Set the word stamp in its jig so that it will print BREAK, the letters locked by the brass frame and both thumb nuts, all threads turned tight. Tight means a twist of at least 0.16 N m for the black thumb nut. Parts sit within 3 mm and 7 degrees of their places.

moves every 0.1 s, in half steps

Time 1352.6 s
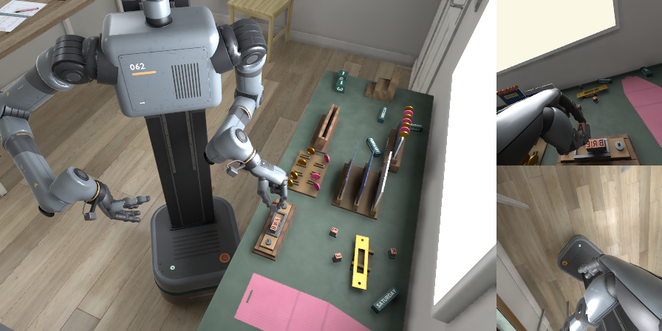C548 R423721409586540531456589510096t517487622i529606623m506607625r482607621e330668455 L522712412511594469401513503003t517468623i525441625m506455563r486458556e502693512

B500500553
B500500547
B500500531
B500500512
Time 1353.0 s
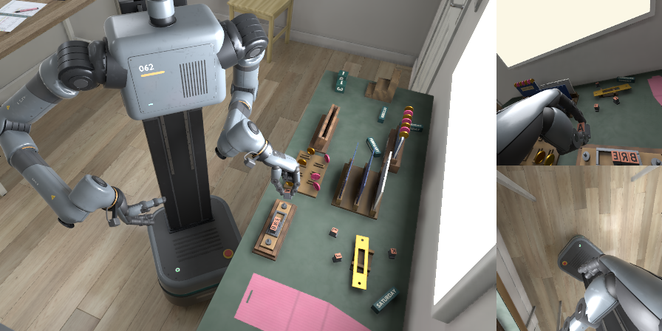C548 R433721407582540542455589504096t517487622i529606623m506607625r482607621e335668440 L531712423515594470401512490003t517468623i525441625m506455563r486458556e497693521

L498498498
L498500498
hold
hold
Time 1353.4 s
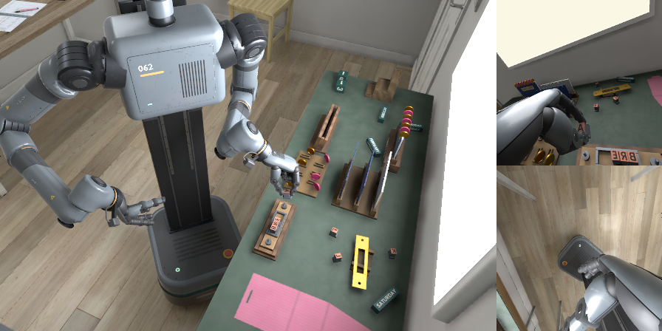C548 R433721407582540541455589504096t517487622i529606623m506607625r482607621e335668440 L530712422515594470401512491003t517468623i525441625m506455563r486458556e497693520

hold
hold
L507498511500496500500
L513496520500494500500
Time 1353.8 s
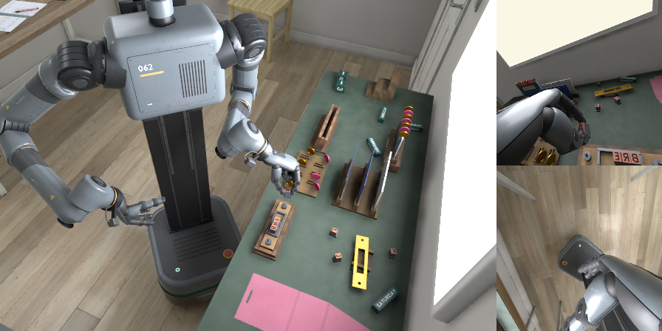C548 R433721407582540541455589504096t517487622i529606623m506607625r482607621e335668440 L531712423515594471401512489003t517468623i525441625m506455563r486458556e497693521

L516498523500494500500
L514502524500492498500
L509502514
L503500505
